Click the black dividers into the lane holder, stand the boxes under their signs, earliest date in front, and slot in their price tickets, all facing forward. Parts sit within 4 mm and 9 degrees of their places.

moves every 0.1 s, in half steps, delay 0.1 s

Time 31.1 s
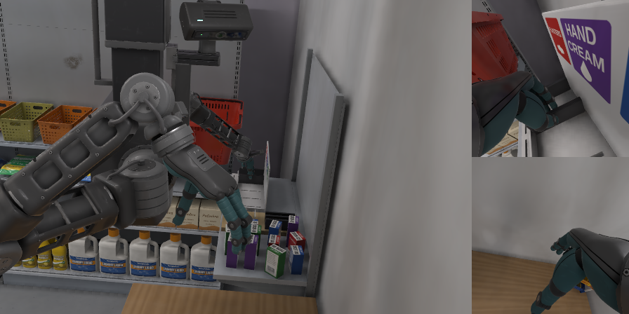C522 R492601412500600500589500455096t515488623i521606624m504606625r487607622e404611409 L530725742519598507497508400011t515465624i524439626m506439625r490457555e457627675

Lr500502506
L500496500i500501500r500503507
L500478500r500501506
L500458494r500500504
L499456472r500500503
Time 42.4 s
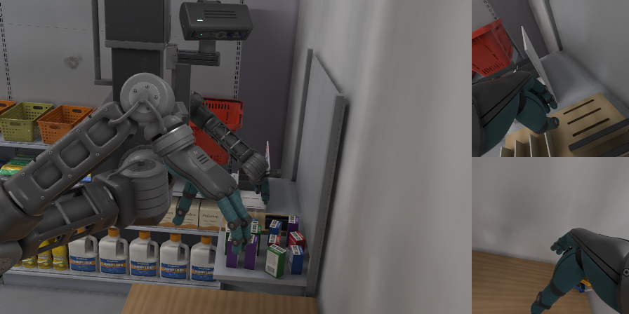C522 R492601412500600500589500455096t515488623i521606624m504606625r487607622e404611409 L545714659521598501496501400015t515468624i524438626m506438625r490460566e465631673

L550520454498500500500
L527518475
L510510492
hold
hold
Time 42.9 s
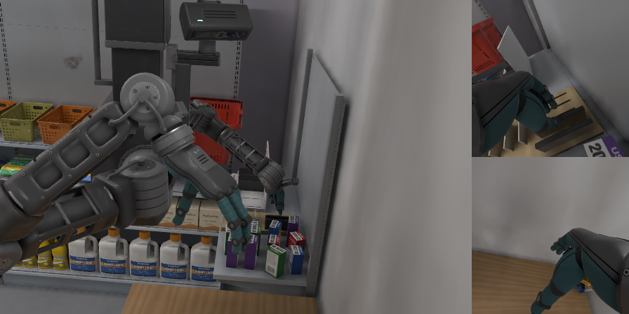C522 R492601412500600500589500455096t515488623i521606624m504606625r487607622e404611408 L555717650521598499496500400015t515468624i524438626m506438625r490460566e473637670

hold
hold
L500518500
L500534498
L500540498
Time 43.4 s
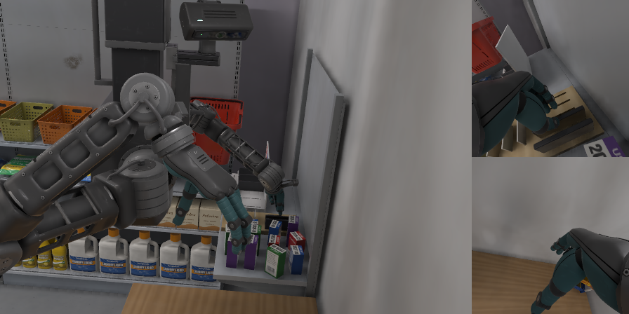C522 R492601412500600500589500455096t515488623i521606624m504606625r487607622e404611409 L555720650521598499496500400015t515468624i524438626m506438625r490460566e473637669

L500532498
L500518500
hold
hold
L500500500
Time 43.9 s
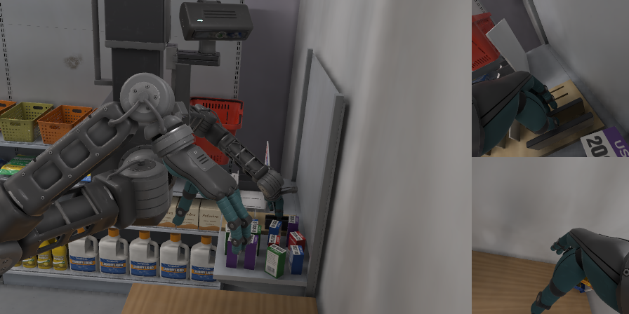C522 R492601412500600500589500455096t515488623i521606624m504606625r487607622e404611409 L555725650521598499496500400015t515468624i524438626m506438625r490460566e474640668

Lt500496500i500506500m500505500
hold
Lm500505500
Lt500501500m500501500
Lt501486495i498508497m499506497r500500499
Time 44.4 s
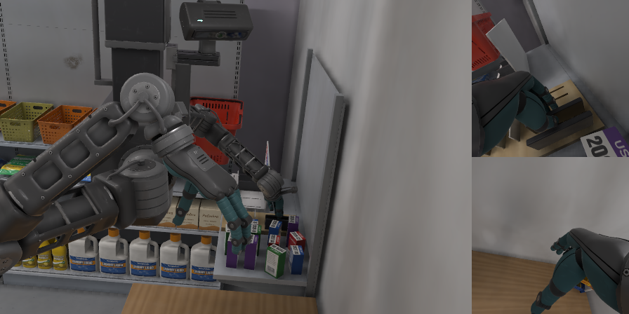C522 R492601412500600500589500455096t515488623i521606624m504606625r487607622e404611409 L555725650521598499496500400007t515465624i524443626m506443625r490460566e474640668

Lt503472488i497514494m499512493r500500497
L500498500t504467483i496517492m499515491
L500482502t504469484m499514492r500500497
L496462506t504469485i497517492r500500497
L485444521t505471486
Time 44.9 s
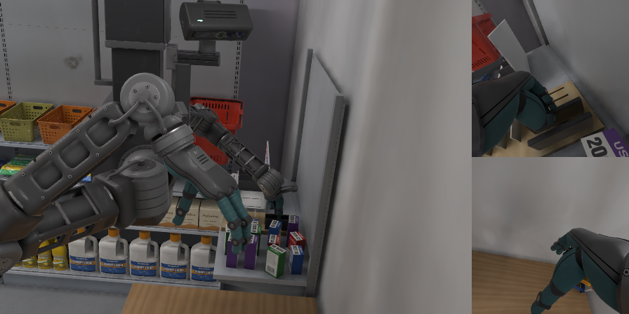C522 R492601412500600500589500455096t515488623i521606624m504606625r487607622e404611409 L555723650521598499496500400003t514462623i521444625m504444624r490460562e473640668

L470434537t505472487m502513493r500500497
L452436552t504474488i497515493m502512494
L439448561502500500500t503476489i497514494m501511494r500499497
L425472563t503478491i497512495m499510495
L419490564502500502500t502480492r500499498
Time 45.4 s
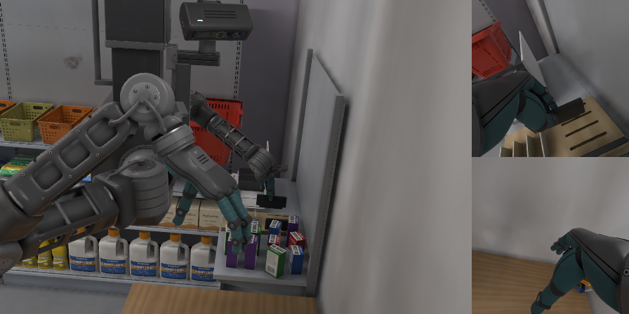C522 R492601412500600500589500455096t515488623i521606624m504606625r487607622e404611409 L542708663521598501496501400003t515462623i523444625m507444624r490459557e457623675

L415502564502500502500t502481493i498511496m499509496r500499499
L419508566504500500500t502482493r500499499
L431514571m499508496r500499499
L449516578502500500500i498510496
L476516589504500500500t502483493
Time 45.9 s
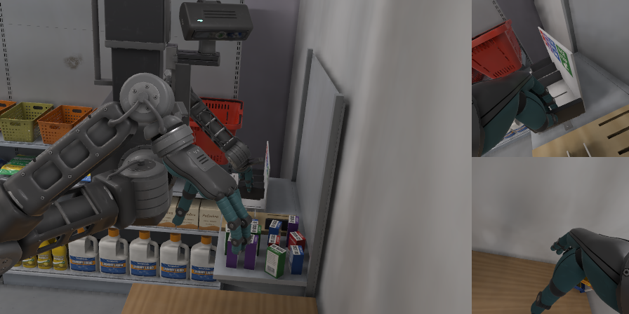C522 R492601412500600500589500455096t515488623i521606624m504606625r487607622e404611409 L523710681521598503496504400004t515463623i524444625m506444625r490457556e444609676

L496518596
L516520597
L526522591502500500500t502480492i498511495m500509495
L525524567
L514526541t503479491i498512495m499510495
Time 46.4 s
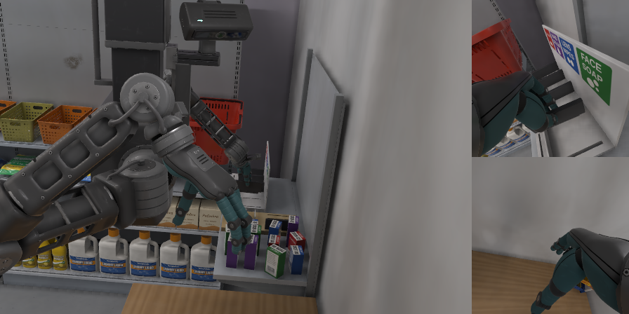C522 R492601412500600500589500455096t515488623i521606624m504606625r487607622e404611408 L526716704521598505496506400004t515463623i524445625m507444624r490457556e446611676

L505518518t503478491
L500508506t503477490i497512495m499511495
hold
hold
L508502498498494500500
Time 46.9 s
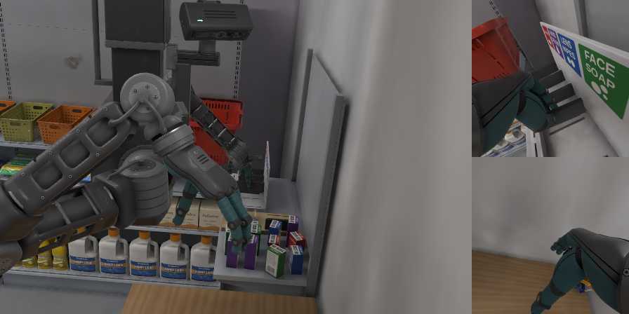C522 R492601412500600500589500455096t515488623i521606624m504606625r487607622e404611409 L527718706521598505496506400003t515462623i523445625m507444625r490457556e447613676

L514506497498490500500t503479491
L514514497
L506520500
L500524500
L498522502
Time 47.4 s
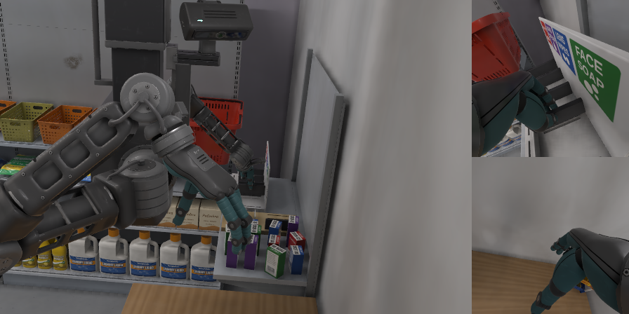C522 R492601412500600500589500455096t515488623i521606624m504606625r487607622e404611409 L529721706521598505500505400003t515463623i523445625m507444625r490457556e450616676

L500520500
L500514500
L500508500498500500500
hold
hold
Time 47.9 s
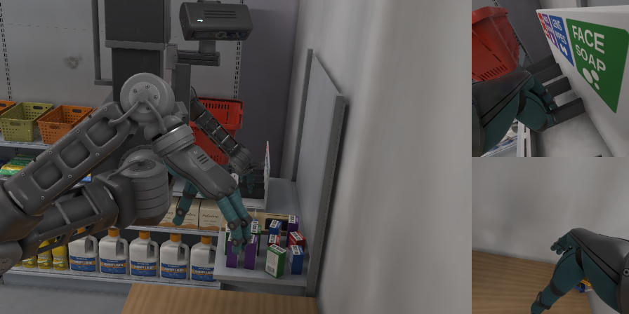C522 R492601412500600500589500455096t515488623i521606624m504606625r487607622e404611409 L529725706521598504500504400003t515463623i523445625m507444625r490457556e451619676

Lt503480492i498511496m498510495
L500502500
L500508500
L500514498
L500520496
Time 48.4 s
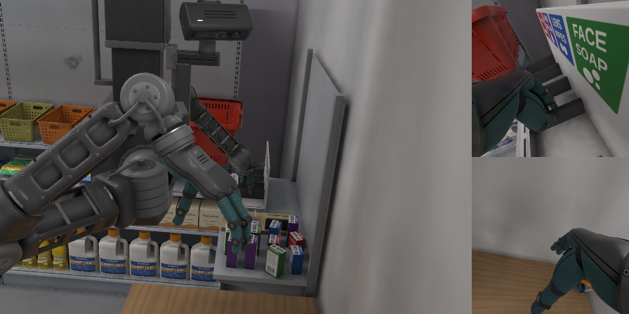C522 R492601412500600500589500455096t515488623i521606624m504606625r487607622e404611409 L529726706521598504500504400003t515462623i524444625m505444625r490457556e451619676

L498524494
L498520496t503478491i498512495
L498514498t504475489i497513494m500510495
L498506498t504473488m500511495
L498498498i497514494m500512494
